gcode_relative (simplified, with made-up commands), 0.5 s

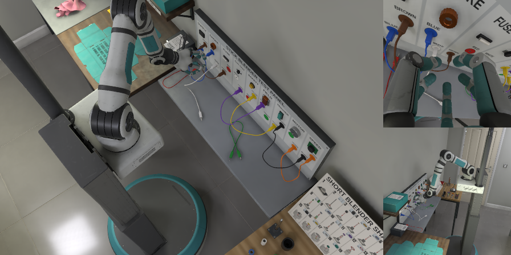R 595 201 250, 71 -25 -65, -51 -83 -24, 44, tips 0 -29 146, 29 -9 147, 18 24 147, -18 25 147, -29 -9 147. Base. Camera -69 -649 1692, 25 38 -89, 75 -66 -7

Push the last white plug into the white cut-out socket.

G91 G1 X-17.7 Y-10.9 Z0.1 A-0.2 B0.0 C-19.6 S44.7
M100 (thumb) 0.0 -0.7 1.0
